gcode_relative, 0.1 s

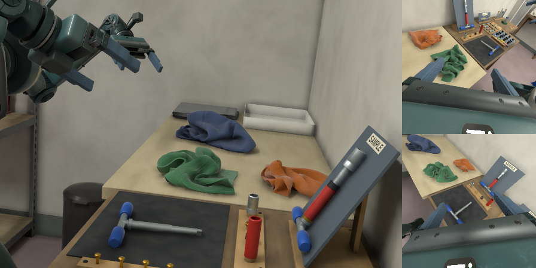R 414 -123 314, 61 63 -49, 79 -45 41, 110. L 337 432 275, 59 -65 -47, -73 -68 3, 110. Base. Camera 660 -936 420, -9 97 -23, 99 12 10

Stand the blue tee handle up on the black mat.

M100 (base) 9.5 -3.9 2.9
